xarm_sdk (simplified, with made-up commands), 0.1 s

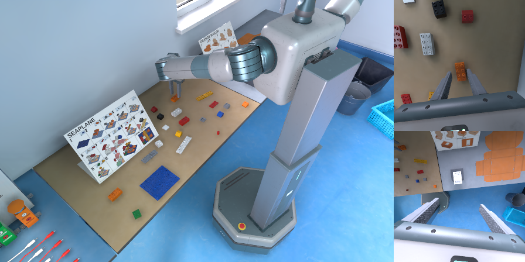R 414 -440 549, 0 0 -100, 0 -100 0, 128. L 695 157 48, 0 1 -100, 95 31 0, 47. Base. Camera -468 846 1168, 54 -40 -74, -59 -80 0
right.set_servo_cartesian([414.2, -439.7, 549.4, -179.9, 0.1, -0.1])
right.set_gripper_position(850)
left.set_servo_cartesian([694.8, 157.3, 47.9, 179.9, -0.3, 108.3])
left.set_gripper_position(315)
base.move(0.0, 0.0, 0.0)

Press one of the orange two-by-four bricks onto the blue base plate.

right.set_servo_cartesian([414.1, -439.4, 549.5, -179.9, 0.0, -0.1])
left.set_servo_cartesian([694.5, 158.0, 46.7, 179.7, -0.3, 108.4])
base.move(0.0, -0.2, 0.0)
